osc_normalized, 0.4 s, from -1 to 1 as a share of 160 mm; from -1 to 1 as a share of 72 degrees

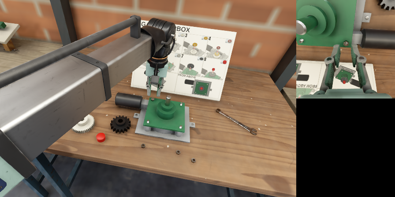R 794 109 95, -1 -1 -100, -59 80 0, 23. Base. Camera 384 -172 512, 59 44 -68, 64 -76 6

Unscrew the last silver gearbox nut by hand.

[0.003, -0.001, -0.011, 0.005, 0.000, -0.007, 0.51, 0.000, 0.000, 0.000]
